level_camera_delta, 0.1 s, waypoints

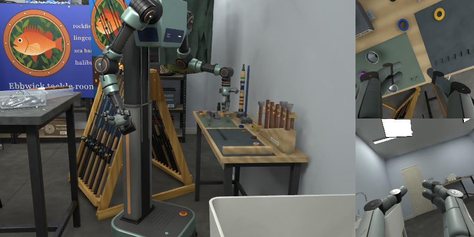R -261 270 1247, -9 -45 -89, -96 27 -5, 31, tips 0 -25 145, 12 23 147, -12 23 147. L 311 376 1947, 0 100 -1, -35 -1 -94, 49, tips 0 34 145, 12 -33 147, -12 -33 146. Base. Camera 496, 0 22 97, 100 -1 0

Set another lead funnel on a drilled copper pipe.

R500500500500500500501t500499500i500500500m500500500 L420541605502455500501t500500500i500500500m500500500 B500500500
